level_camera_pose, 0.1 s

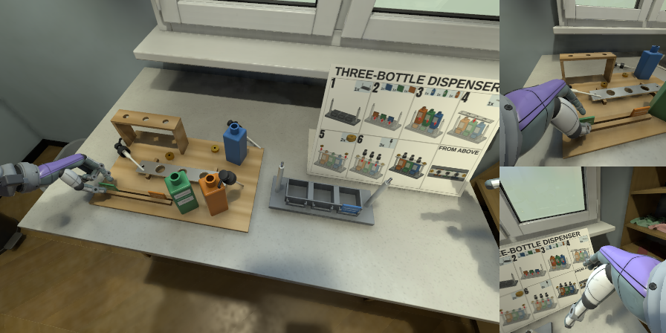R 453 331 241, -43 78 46, 74 0 67, 96, tips 15 -12 123, 21 106 124, 4 106 125, -13 107 122. L -382 521 318, 55 83 -6, -11 0 -99, 10, tips 15 -29 124, 16 -64 126, 6 -44 74, -10 -40 66. Base. Head 3 54. Camera 573, 0 81 58, 100 0 0
R613583310457578546574500567096t500500500i500500500m500500500r500500500 L404630330555583494489500401010t500500500i500500500m500500500r500500500 B500500500 E500500

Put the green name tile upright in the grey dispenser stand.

L404630330555583494489500401004t500495500i500506500m500499500 E500499
